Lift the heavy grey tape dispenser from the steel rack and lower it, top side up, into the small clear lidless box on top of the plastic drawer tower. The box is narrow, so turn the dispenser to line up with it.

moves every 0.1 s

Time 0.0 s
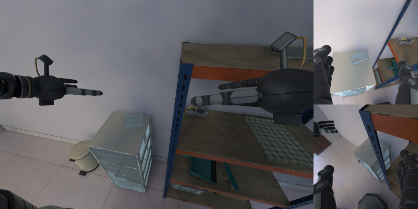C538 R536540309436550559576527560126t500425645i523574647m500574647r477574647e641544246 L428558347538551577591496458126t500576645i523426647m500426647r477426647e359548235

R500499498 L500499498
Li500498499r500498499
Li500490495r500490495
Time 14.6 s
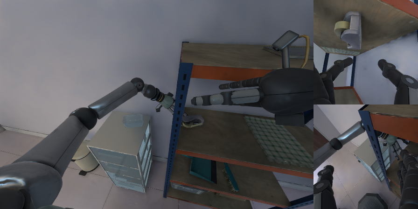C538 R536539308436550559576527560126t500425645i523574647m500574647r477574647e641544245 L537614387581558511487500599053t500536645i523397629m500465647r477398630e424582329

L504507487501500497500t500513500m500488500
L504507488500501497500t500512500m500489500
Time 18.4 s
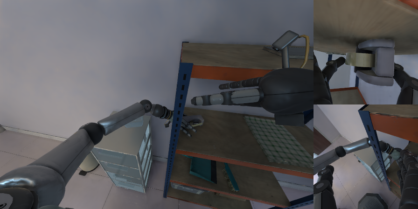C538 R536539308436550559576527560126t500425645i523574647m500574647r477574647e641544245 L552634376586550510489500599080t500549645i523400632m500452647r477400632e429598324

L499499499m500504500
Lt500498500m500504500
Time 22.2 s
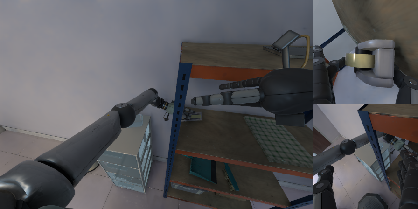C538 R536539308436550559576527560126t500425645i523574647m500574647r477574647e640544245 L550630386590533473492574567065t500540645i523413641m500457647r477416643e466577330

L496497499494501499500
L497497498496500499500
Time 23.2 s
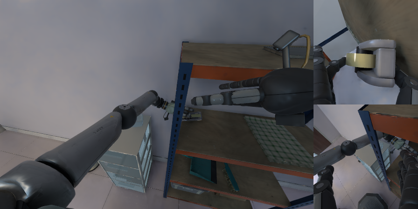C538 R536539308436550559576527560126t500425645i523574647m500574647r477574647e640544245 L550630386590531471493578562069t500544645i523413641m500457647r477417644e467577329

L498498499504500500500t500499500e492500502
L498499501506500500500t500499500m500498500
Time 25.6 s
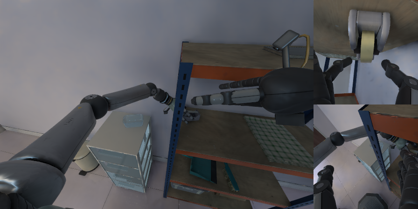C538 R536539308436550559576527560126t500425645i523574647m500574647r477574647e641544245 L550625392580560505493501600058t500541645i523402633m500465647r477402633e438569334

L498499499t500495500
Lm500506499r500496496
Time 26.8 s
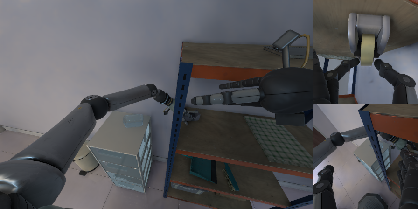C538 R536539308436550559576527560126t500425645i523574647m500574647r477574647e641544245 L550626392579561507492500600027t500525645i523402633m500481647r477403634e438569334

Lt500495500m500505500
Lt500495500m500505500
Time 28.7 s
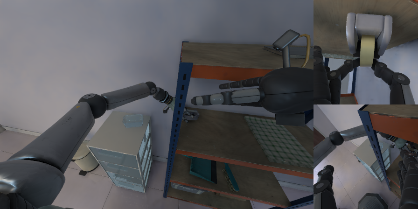C538 R536539308436550559576527560126t500425645i523574647m500574647r477574647e640543244 L549623392579561507492500600012t500516644i523411640m500486646r477419644e436567334

L486479500
L486484501500501500500
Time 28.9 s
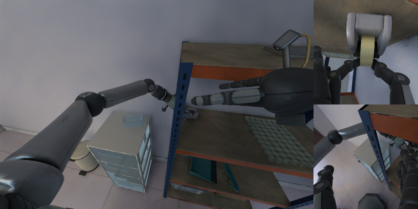C538 R536539308436550559576527560126t500425645i523574647m500574647r477574647e640543244 L546619392579561506492500600012t500516644i523411640m500486646r477419644e434565334

L489489501
L494494500500500500500
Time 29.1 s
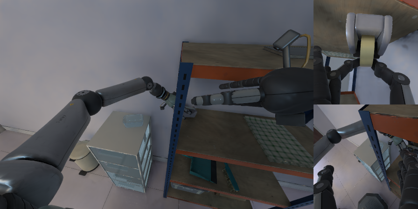C538 R536539308436550559576527560126t500425645i523574647m500574647r477574647e641544245 L544617393579562506492500600012t500516644i523411640m500486646r477420645e433564334

L498497499
L499498498
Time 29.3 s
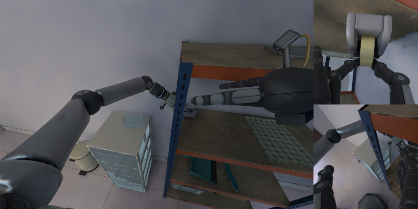C538 R536539308436550559576527560126t500425645i523574647m500574647r477574647e641544244 L544617393578562506492500600012t500516644i523411640m500486646r477420645e433564334

hold
hold
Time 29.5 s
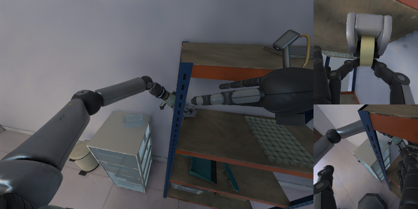C538 R536539308436550559576527560126t500425645i523574647m500574647r477574647e640544244 L544617393578562506492500600012t500516644i523411640m500486646r477420645e433564334

hold
L498497498
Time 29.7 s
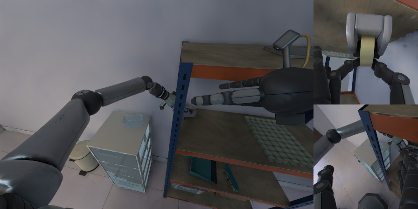C538 R536539308436550559576527560126t500425645i523574647m500574647r477574647e641544245 L544617393578562506492500600012t500516644i523411640m500486646r477420645e433564334

L498497498
hold
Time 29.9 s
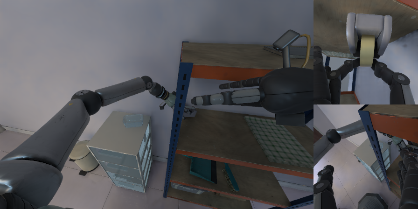C538 R536539308436550559576527560126t500425645i523574647m500574647r477574647e641544244 L544617393578562506492500600012t500516644i523411640m500486646r477420645e433564334

hold
L493497499
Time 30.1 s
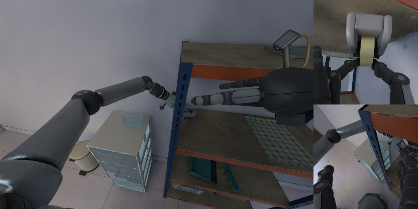C538 R536539308436550559576527560126t500425645i523574647m500574647r477574647e640544244 L544617393578562506492500600012t500516644i523411640m500486646r477420645e433564334

L487496500
L481495502
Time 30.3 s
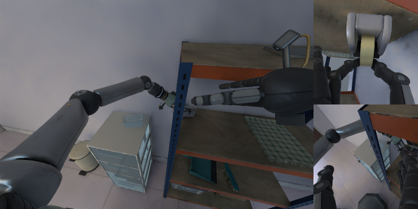C538 R536539308436550559576527560126t500425645i523574647m500574647r477574647e640544244 L542617393578562506492500600012t500516644i523411640m500486646r477420645e430564333

L475495503
L468495505500500500500
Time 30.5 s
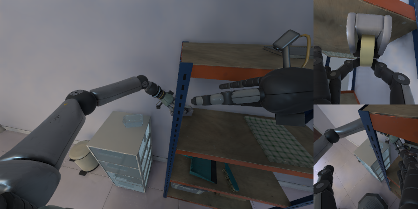C538 R536539308436550559576527560126t500425645i523574647m500574647r477574647e640544244 L536616394578562506492500600012t500516644i523411640m500486646r477420645e427563333

L463495506
L458495507500501502500
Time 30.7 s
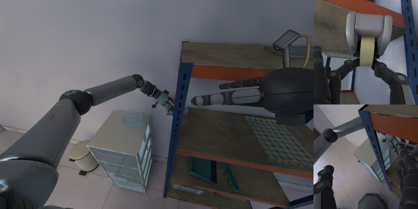C538 R536539308436550559576527560126t500425645i523574647m500574647r477574647e641544244 L529615396578562506492500600012t500516644i523411640m500486646r477420645e422563332

L456497507500501503500
L455497508500500503500
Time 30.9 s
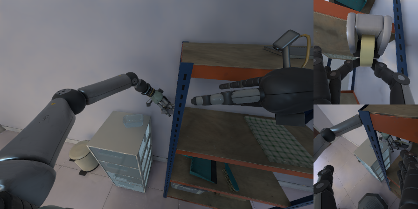C538 R536539308436550559576527560126t500425645i523574647m500574647r477574647e641544244 L519615398577564506493500600012t500516644i523411640m500486646r477420645e419561331

L454500507500500504500
L455500507500500505500
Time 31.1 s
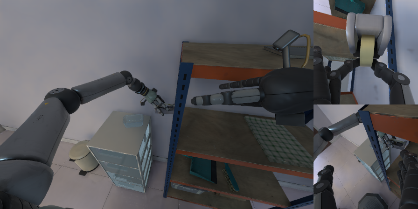C538 R536539308436550559576527560126t500425645i523574647m500574647r477574647e641544244 L509616400575566506493500600012t500516644i523411640m500486646r477420645e415559329

L456502507499500506500
L457503507499500507500
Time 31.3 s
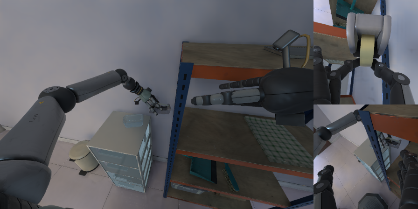C538 R536539308436550559576527560126t500425645i523574647m500574647r477574647e641544244 L499617402572570505492500600012t500516644i523411640m500486646r477420645e413557329

L457505507500500508500
L457506507500499508500
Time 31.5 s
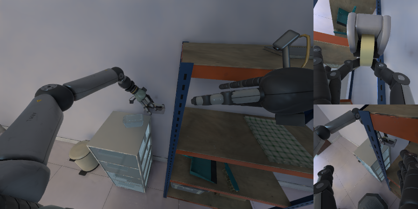C538 R536539308436550559576527560126t500425645i523574647m500574647r477574647e641544244 L490618403567574505493500600012t500516644i523411640m500486646r477420645e412554328

L457507506499498508500
L457507505499499507500
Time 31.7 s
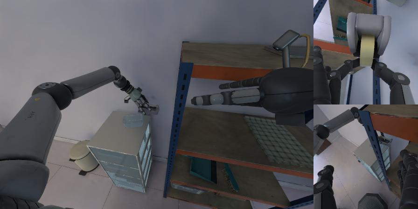C538 R536539308436550559576527560126t500425645i523574647m500574647r477574647e641544244 L483620405564577505491500600012t500516644i523411640m500486646r477420645e411553328

L457509505500499507500
L457509506500498507500
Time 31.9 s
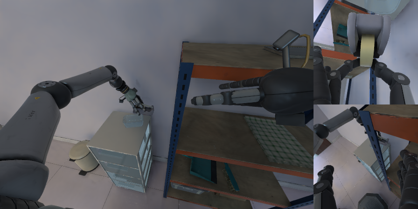C538 R536539308436550559576527560126t500425645i523574647m500574647r477574647e641544244 L471623407559581505490500600012t500516644i523411640m500486646r477420645e411552328

L458509505499498507500
L462508505499499507500
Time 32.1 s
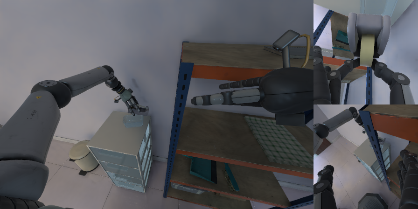C538 R536539308436550559576527560126t500425645i523574647m500574647r477574647e641544244 L462626409555584505489501599012t500516644i523411640m500486646r477420645e412551328

L465507505499499506500
L471505503499500505500
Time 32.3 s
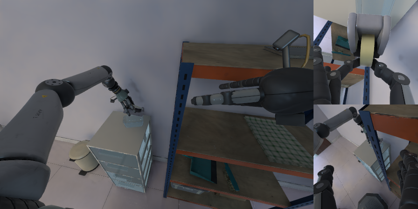C538 R536539308436550559576527560126t500425645i523574647m500574647r477574647e641544244 L454628410551586505488501599012t500516644i523411640m500486646r477420645e416551329

L477504502499500504500
L483502501
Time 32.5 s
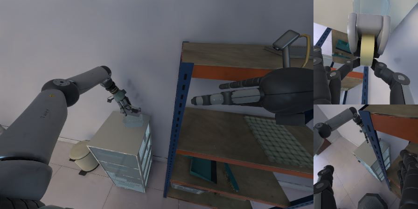C538 R536539308436550559576527559126t500425645i523574647m500574647r477574647e641544244 L448630411548587504488502599012t500516644i523411640m500486646r477420645e419551331

L489501499500500502500
L495499497
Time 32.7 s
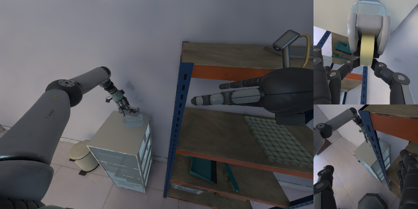C538 R536539308436550559576527560126t500425645i523574647m500574647r477574647e641544244 L445631412547588504488502599012t500516644i523411640m500486646r477420645e421552331

L498497497
hold
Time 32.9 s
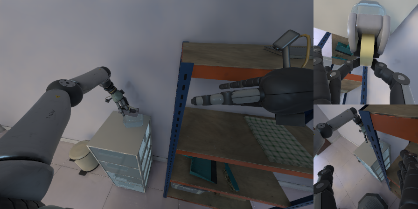C538 R536539308436550559576527560126t500425645i523574647m500574647r477574647e641544244 L445631412547588504488502599012t500516644i523411640m500486646r477420645e421552331

Lm500542473
hold
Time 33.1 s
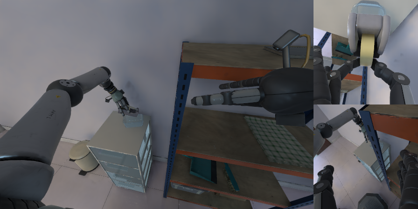C538 R536539308436550559576527560126t500425645i523574647m500574647r477574647e641544244 L445630412547588504488502599012t500516644i523411640m500486646r477420645e421552331

hold
L501497496
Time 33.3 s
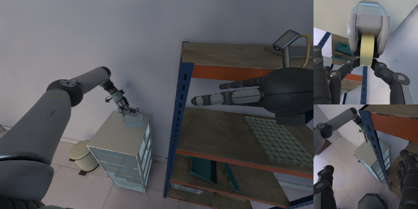C538 R536539308436550559576527560126t500425645i523574647m500574647r477574647e641544244 L445631412547588504488502599012t500516644i523411640m500486646r477420645e421552331

L502497495
hold
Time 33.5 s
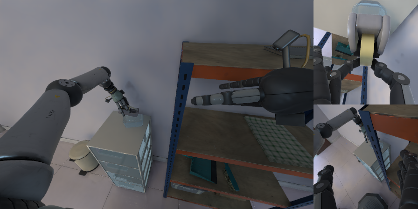C538 R536539308436550559576527560126t500425645i523574647m500574647r477574647e641544244 L445631412547588504488502599012t500516644i523411640m500486646r477420645e420552331

hold
L503494496499500503500
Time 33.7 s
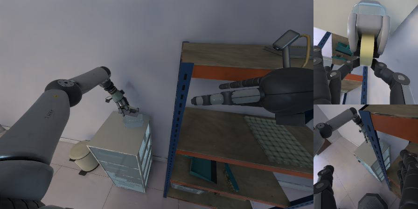C538 R536539308436550559576527560126t500425645i523574647m500574647r477574647e641544244 L445631412547588504488502599012t500516644i523411640m500486646r477420645e420552331

L504491496499501505500
L505494497499502505500
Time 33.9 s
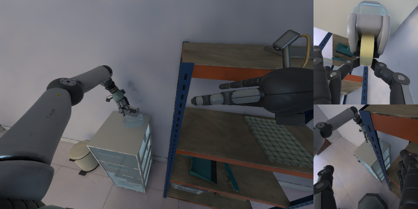C538 R536539308436550559576527560126t500425645i523574647m500574647r477574647e641544244 L446629411544590503489503599012t500516644i523411640m500486646r477420645e422550331

L504502496499501504500
L504512496
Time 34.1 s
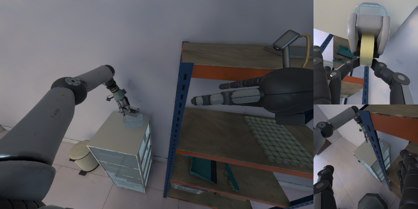C538 R536539308436550559576527560126t500425645i523574647m500574647r477574647e641544244 L447630411541591501490503599012t500516644i523411640m500486646r477420645e425550332

L502519497
L501522498
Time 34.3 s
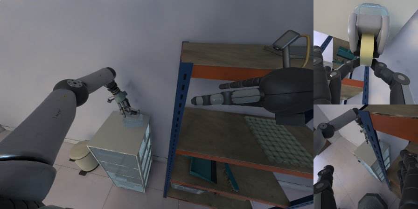C538 R536539308436550559576527560126t500425645i523574647m500574647r477574647e641544244 L447635411540591501490503599012t500516644i523411640m500486646r477420645e425553333

L502521498
L505519498
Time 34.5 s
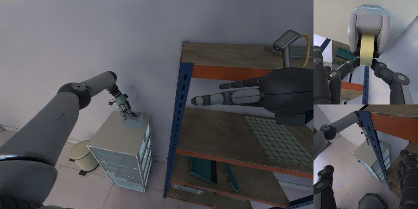C538 R536539308436550559576527560126t500425645i523574647m500574647r477574647e641544244 L448640411541591501490503599012t500516644i523411640m500486646r477420645e427557333

L506518498
L507516498
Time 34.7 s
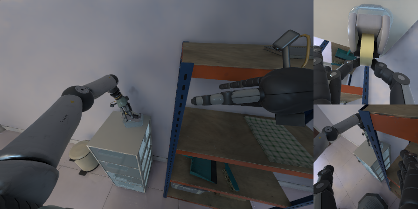C538 R536539308436550559576527560126t500425645i523574647m500574647r477574647e641544244 L449645411541591501490503599012t500516644i523411640m500486646r477420645e428560333

L507513497
L505510498
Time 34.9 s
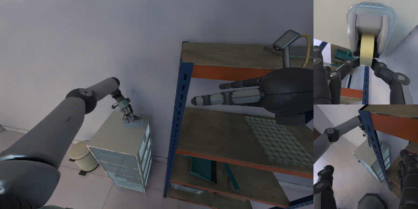C538 R536539308436550559576527560126t500425645i523574647m500574647r477574647e641544244 L451649411541591501490503599012t500516644i523411640m500486646r477420645e429562333

L503508498
L503507497
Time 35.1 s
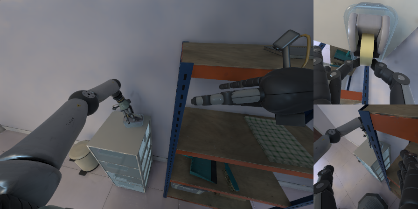C538 R536539308436550559576527560126t500425645i523574647m500574647r477574647e641544244 L451652412540591501490503599012t500516644i523411640m500486646r477420645e431564333

L502506497
L500502497
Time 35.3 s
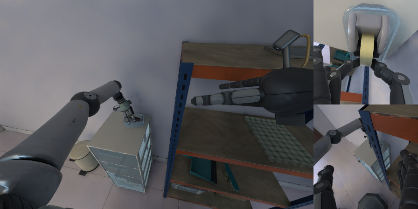C538 R536539308436550559576527560126t500425645i523574647m500574647r477574647e641544244 L452653412541591501490503599012t500516644i523411640m500486646r477420645e432566333

L499499497
hold
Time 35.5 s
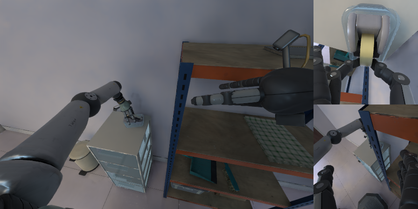C538 R536539308436550559576527560126t500425645i523574647m500574647r477574647e641544244 L452654412541591501490503599012t500516644i523411640m500486646r477420645e432566333

hold
L500501498
